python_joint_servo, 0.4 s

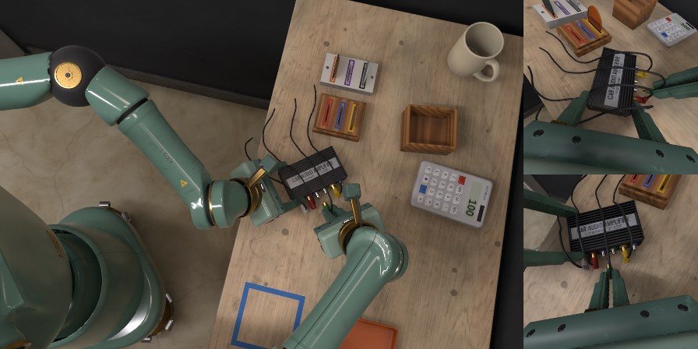R joints 97 37 -92 56 141 -84 132, 659 -240 33, 6 49 -87, 99 -10 1, 8. L joints 104 -16 -112 65 73 -77 115, 619 -149 35, 71 -7 -70, -9 -100 0, 70. Torso joints 224. Camera 478 -286 946, 11 19 -97, 85 -52 -1
right.servo_j([1.697, 0.651, -1.609, 0.982, 2.469, -1.462, 2.306])
right.gripper.move(0.008)
left.servo_j([1.819, -0.286, -1.961, 1.136, 1.283, -1.337, 2.015])
left.gripper.move(0.070)
torso.move(0.224)

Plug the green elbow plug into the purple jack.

right.servo_j([1.697, 0.666, -1.612, 1.027, 2.457, -1.443, 2.325])
right.gripper.move(0.000)
left.servo_j([1.817, -0.291, -1.962, 1.127, 1.290, -1.343, 2.010])
left.gripper.move(0.060)
